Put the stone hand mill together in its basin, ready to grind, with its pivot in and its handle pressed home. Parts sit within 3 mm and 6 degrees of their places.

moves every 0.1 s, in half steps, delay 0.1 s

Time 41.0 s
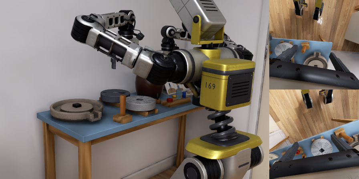C514 R541576627500600500418500443110e610533646 L490560588500600500418500443110e455516526

hold
B505500501
B517500505
B533500509
B546501512
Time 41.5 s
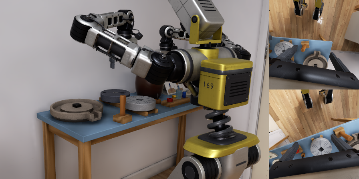C514 R536576632500600500418500442110e604533653 L485560593500600500418500442110e451516530

B553501513
B552500513
B545500512
B532500509
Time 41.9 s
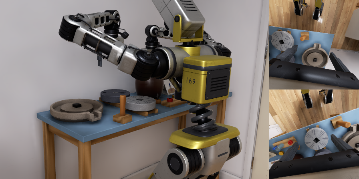C514 R519577649500600500421500439110e586533672 L470560608500600500421500439110e438516544

B516500505
B509500503
B517501507
B533501513
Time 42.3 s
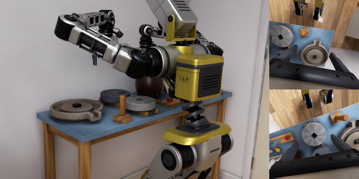C514 R513576653500600500422500438110e580533678 L465559611500600500422500438110e434516547

B546501518
B553501520
B552501520
B544500517
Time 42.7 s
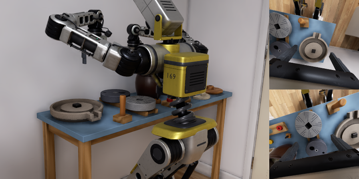C514 R494577668500600500425500433110e559533696 L448560623500600500426500433110e421516557

B530500512
B514500506
hold
hold
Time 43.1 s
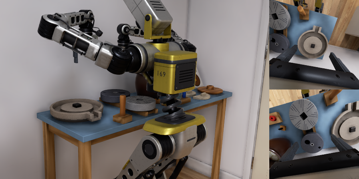C514 R486576673500600500427500432110e551533702 L441560627500600500427500431110e416516560

hold
hold
hold
hold
R502500501500502500500 L504500501500496500500
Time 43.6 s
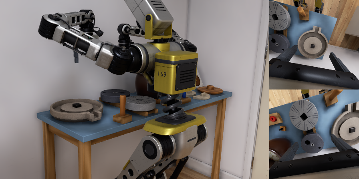C514 R486576673500600500427500432110e551533702 L442560627500600500427500432110e416516560

R506500502498506499500 L512500503501488498500
R515500504496514499500 L531504509501472496500
R525502509494524498500 L548510513502456494500
R536510512492536500500 L564526518501442490500
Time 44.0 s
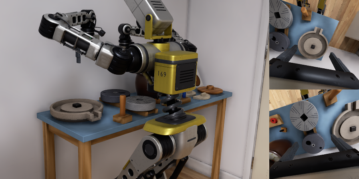C514 R489576673500600498422499438110e555534703 L446561628502600501438502421110e417514563

R544520514492546500500 L571542520501434488500e510488530
R550532516490552499500 L575558521501430490500e511488534
R551542518488554497500 L577564523501428490500e510494538
R551550518488554497500 L577568523503428488500e515496544
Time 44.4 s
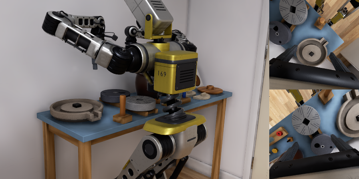C514 R498582677499600491405496469110e569538704 L462571632508600504484505401110e419512571

R551554518488554499500 L575570523503428488500e520494549
R551556518488552499500 L575568523501428488500e524492556
R549558518488550499500 L574568525501428488500e532492565
R543558516490548497500 L573570522503430488500e540490567
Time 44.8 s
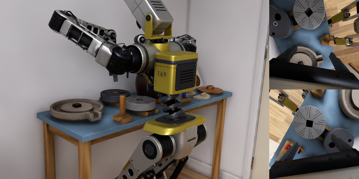C514 R509594681495598483401497509110e585544702 L478586638512599511538505408110e425511583

R539556515492542498500 L571570522503430490500e552490575
R532552511494534498500 L565568520503436490500e558492574
R525548509494526500500 L557566520503444490500
R517542507496518501500 L543560516502456492500
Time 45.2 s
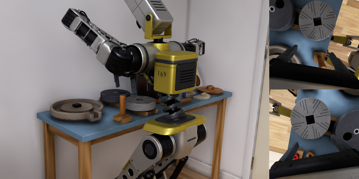C514 R517606683491597479408499539110e595548698 L493601642512598518578502437110e437509599

R511534505498512499500 L530554512501468496500
R504524501 L517542505501482498500
R500516500 L508530502501492498500
R500508500 L501516502
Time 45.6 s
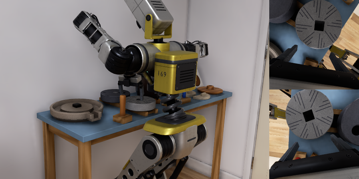C514 R519613684489597478411500545110e597550697 L499612644511597521589500454110e443513607

R500504500 L500508500
L500502500
hold
hold
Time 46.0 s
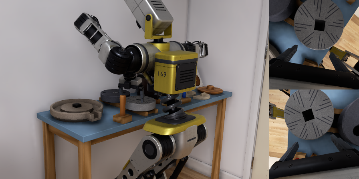C514 R519614684489597478411500545110e597550697 L499614644511597521589500455110e443514608

R502502501 L500504500502500501500
R502508501 L502508501
R502520499 L502520501
R501532498 L501530502e512514516
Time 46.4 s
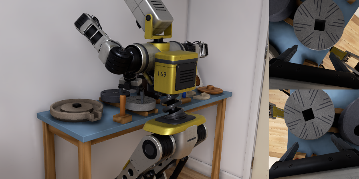C514 R520616684489597478411500545110e597551697 L499616644511597522589500454110e444515609

R501538498 L502538501
R501538498 L502536501
R497526497 L501528502
R497516495 L502516507
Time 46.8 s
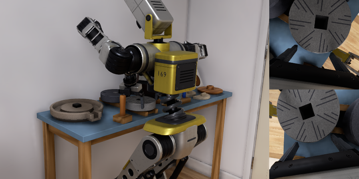C514 R519623684489597478411500545110e596553698 L500623645511597522589500455110e446520612

R496508491 L504506509
R495502486498500501500 L505500512502500501500
R493500481495500503500 L508498517504500499500
R491500479495498503500 L509496521507498496500
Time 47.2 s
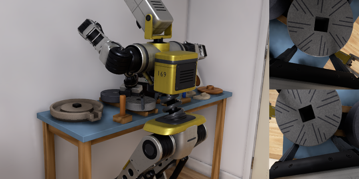C514 R519624682489597478411500545110e595553698 L500624646511597522589501454110e447521613

R489500472493496502500 L509496527509498496500
R488500468491496504500 L509494534510498494500
R486494467490496506500 L511488536512498495500
R484490467 L511484536
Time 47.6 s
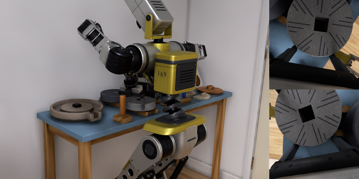C514 R519624682489597478411500545110e595554698 L500624646511597523589501454110e446521613

R484484467488496507500 L511478536
R484476469 L511470536514498494500
R486468469 L513460537
R488460468 L513452535e499474487
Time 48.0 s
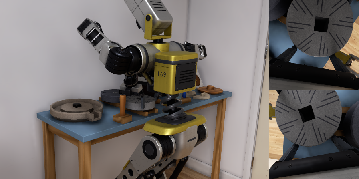C514 R518621682489597478411500545110e595553698 L500622647511597523589501455110e446519612

R488454468 L513444535
R488450468490496506500 L513440535
R488454468 L511442534
R488462468 L511450534
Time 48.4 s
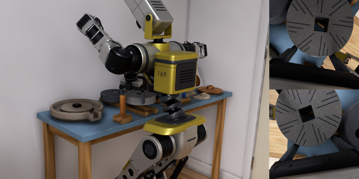C514 R518613682489597478411500545110e596551698 L500614647511597522589501455110e445514609

R488474470 L513462535
R488482470 L511472534
L511476534
hold
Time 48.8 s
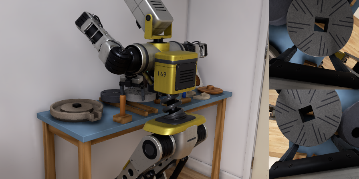C514 R518611682489597478411500545110e596550698 L500611647511597522589501455110e445512608

hold
R486484467e495494503 L509474534
R480476466488498507500e493492504 L504466532
R467466462490500508500e478490511 L488454528514502494500
R452460458490502508500 L470448525514506494500
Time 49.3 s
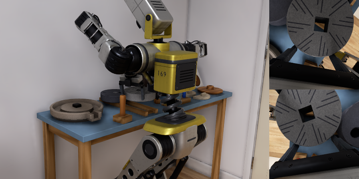C514 R517609682489597478411500546110e594549698 L499609646511597522589501454110e442511605

R435460451490506508500 L451452520517508492500e448484440
R421468447490508508500 L436460515517510492500e440492432
R412478445489508509500 L426470513514512494500e439506429
R407484445489510509500 L422476512514512494500
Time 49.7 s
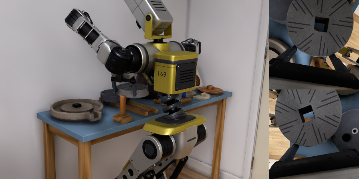C514 R506604677488597479415500552110e581547703 L484604643513597521585500448110e430510591

R406484443489510509500 L425480510514512494500
R406484443489510509500 L425480508514512494500
R403484444489510511500 L425480508514512494500
R401484444490510512500 L425482508514514494500
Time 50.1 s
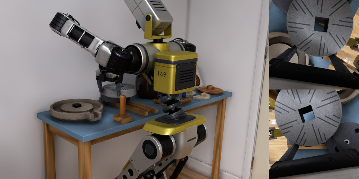C514 R489604671486597480420501560110e563547705 L465604639515597519580500440110e419516575

R401484444490510512500 L426484506514514494500
R401484444490510514500 L428486505514514494500e477530440
R401486444490510514500 L431490504512514493500e482526445
R399490443490510514500 L432494504512514493500
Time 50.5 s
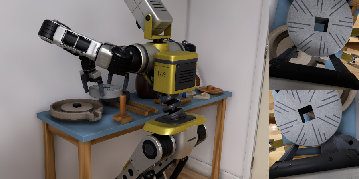C514 R472605665484597482427501568110e545547702 L445604636517597518573500432110e413522562

R399492443490510514500 L432500504512514493500
R399494443490510514500 L437502503510514492500
R403494444490508514500 L443500505510514492500
R409494448492508514500 L450500507510512492500
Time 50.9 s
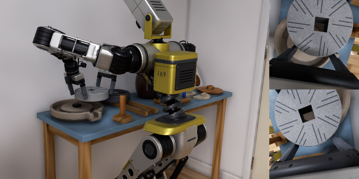C514 R455608658483597483433501575110e529549696 L425608632519597516566499425110e411529555

R420494451492506514500 L464500509510512492500
R429492456492504514500 L476498512510510492500
R442490461491504516500 L491494516510508492500
R454486464 L503492518510506492500
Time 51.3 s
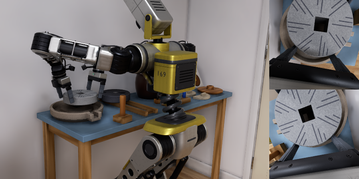C514 R444612654482597484438501579110e520551690 L412611629519597514562500421110e410533554

R465484470 L517490519
R471482471 L523488521
L527484522509504490500
hold
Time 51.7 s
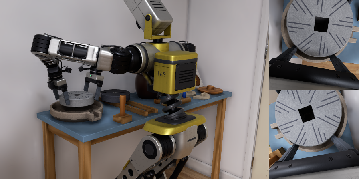C514 R442613653481597484439501579110e519552689 L410613629519597514561500421110e410534554

R476476473492498514500 L529482523
hold
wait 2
L531482523511504491500
R476476475494498513500
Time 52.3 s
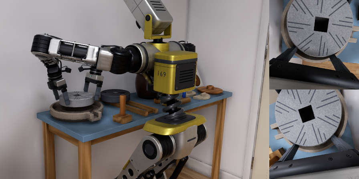C514 R442613653481597484439501580110e519552689 L410613629519597514560500420110e410534554

R476480475 L531484523513504491500e501494504
R474484474 L531490523e500498506
R476490473 L531496523
R474494472 L531500523
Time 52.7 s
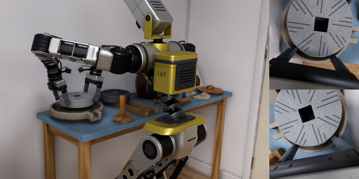C514 R442615653481597486439500580110e519553688 L410615629519597515561501420110e410534554

R474496472 L531502523
R476496473 L533502524
R477496471492498512500 L533500522508504492500
R477492471 L534498520
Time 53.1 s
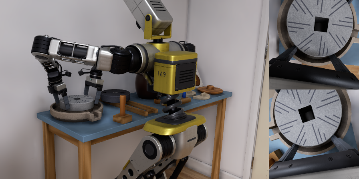C514 R442619653481597486439500580110e518555688 L410619629519597515561501420110e410536555

R479494471 L534500520
R479496471493498511500 L535500518507504491500
L535502518
hold
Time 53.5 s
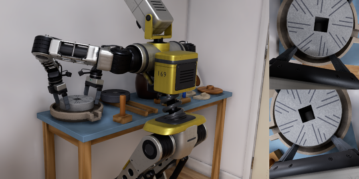C514 R442619653481597486439500580110e518555688 L410619629519597515561501420110e410536556

hold
R480496474 L531502517
R482498476493498509500 L527502514507504491500
R488498484496500507500 L520502510505502495500
R494498490497500503500 L511502505503502497500
R501500498 L502502499502502499500e498512491
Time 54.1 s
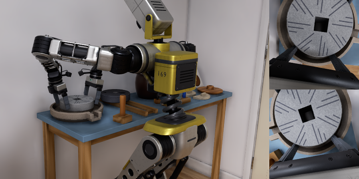C514 R442619653481597486440500580110e518555688 L410619629519597515561501420110e410536556

R507500506499500502500e509492507 L494500492502500499500e498518485
R510500509 L491500489
R508496508500502500500 L489498493500500500500
R511488507 L491496493
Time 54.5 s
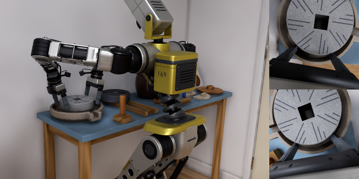C514 R443619654481597486440500580110e520554689 L408619627519597516561501420110e409538553

R518478511500504500496 L485490486
R540472521499512502500 L464476465
R565472535499520502486 L442464447
R587482547499524502500 L430456437
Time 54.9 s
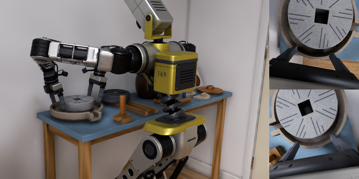C514 R450614658479597487445499584096e529550696 L402615622519597515560501420110e410538546

R599494554499528502490 L431458435
R604500558499530502500 L443464445
R606500558498530499491 L457474459
R606500558498530499500 L473486476
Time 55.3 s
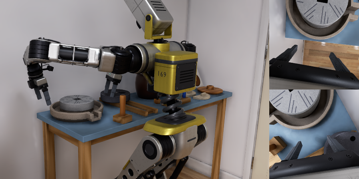C514 R471612670475596492464499593077e554549704 L389607609519597516560501420110e411538538

R606500558499530502490 L487498488
R606502558499530502500e628490494
R607502556500530500491 L500504500
R606500558500530500500
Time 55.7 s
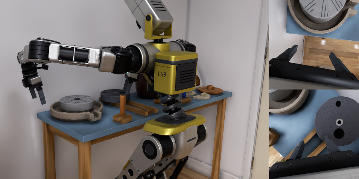C514 R495612682472596497486499599058e582548703 L386606607519597515560501420110e411538537

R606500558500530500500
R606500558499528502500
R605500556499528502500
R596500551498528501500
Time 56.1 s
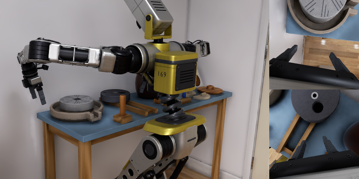C514 R518612695470595503509499600058e608548690 L386606607519597515560501420110e411538537

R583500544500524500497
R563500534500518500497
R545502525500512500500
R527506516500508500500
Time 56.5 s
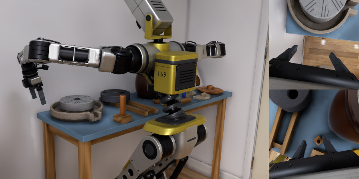C514 R534612704470595507525500597055e620548680 L386606607519597515560501420110e411538537

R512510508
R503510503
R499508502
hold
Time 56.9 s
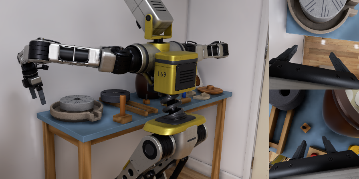C514 R537614705470595508527500596055e621548679 L386606607519597515560501420110e411538537

hold
hold
R499494498
R494488498
R478486496
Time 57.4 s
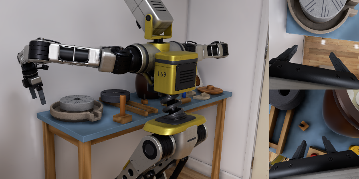C514 R537614705470595508527500596055e621548679 L386606607519597515560501420110e411538537

R459488491
R442494486
R434498484
R442500486
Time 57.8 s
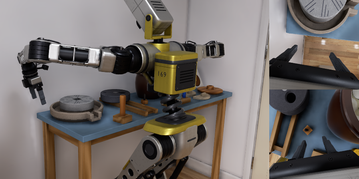C514 R527612703470595508527500596055e612548688 L386606607519597515560501420110e411538537

R457500490
R475508493
R488514497e487498511
R496514499e495496505
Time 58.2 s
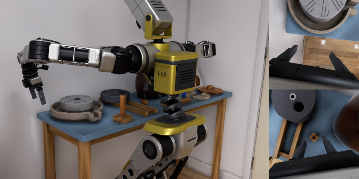C514 R519613701470595508527500596055e606549692 L386606607519597515560501420110e411538537

R499510502
R502506501
hold
hold
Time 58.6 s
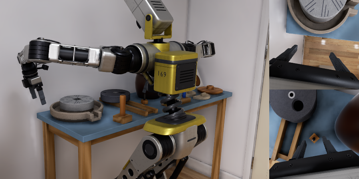C514 R518615701470595508527500596055e606548692 L386606607519597515560501420110e411538537

R500504500
R500510500500500500479
R500522500
R500534500
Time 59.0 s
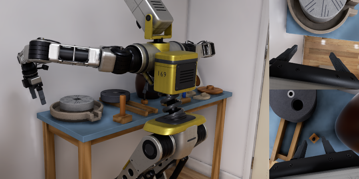C514 R518617701470595508527500596034e605549693 L386606607519597515560501420110e411538537

R502540501
R500538500
R500526500
R500514500
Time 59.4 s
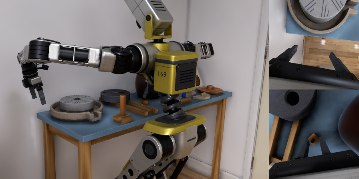C514 R519625701470595508527500596034e604551694 L386606607519597515560501420110e411538537

R500506500
hold
hold
R500500500500500500466
hold
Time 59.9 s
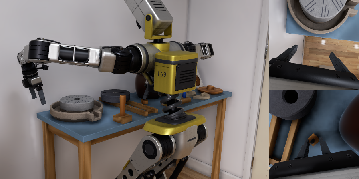C514 R519625701470595508527500596034e603551694 L386606607519597515560501420110e411538537

hold
hold
hold
R500494500
R500486500
